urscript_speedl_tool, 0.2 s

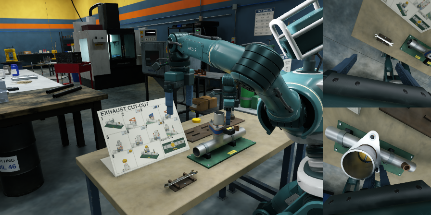R 318 405 1087, 0 100 0, 27 0 96, 14. L 55 219 751, 0 100 0, 60 0 80, 110. Base. Camera 554, -1 28 96, 100 4 0

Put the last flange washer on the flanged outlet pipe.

speedl(in_tool([0.000, 0.000, 0.000, 0.00, 0.00, 0.00]), a=5) # right
rq_move(208) # right
speedl(in_tool([0.000, 0.000, 0.000, 0.00, 0.00, 0.00]), a=5) # left
rq_move(0) # left
set_base([0.000, 0.000, 0.00])
